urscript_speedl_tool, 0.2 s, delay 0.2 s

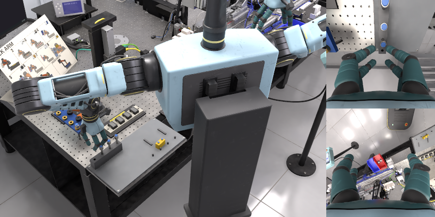R 396 683 1221, 0 100 0, -95 0 -30, 112, tips 19 -66 131, 19 66 131, -19 66 131, -19 -66 131. L -269 1062 991, 0 100 0, 74 0 -68, 21, tips 18 18 131, 19 -19 131, -19 -18 131, -19 18 131. Base. Camera 1180, 0 67 75, 100 0 0

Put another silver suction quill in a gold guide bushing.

speedl(in_tool([0.000, 0.000, 0.000, 0.00, 0.00, 0.00]), a=5) # right
rq_move(0) # right
set_thumb([0.000, 0.000, 0.000]) # right
set_index([0.000, 0.000, 0.000]) # right
set_middle([0.000, 0.000, 0.000]) # right
set_ring([0.000, 0.000, 0.000]) # right
speedl(in_tool([0.000, 0.000, 0.000, 0.00, 0.00, 0.00]), a=5) # left
rq_move(208) # left
set_thumb([0.000, 0.000, 0.000]) # left
set_index([0.000, 0.000, 0.000]) # left
set_middle([0.000, 0.000, 0.000]) # left
set_ring([0.000, 0.000, 0.000]) # left
set_base([0.000, 0.000, 0.00])
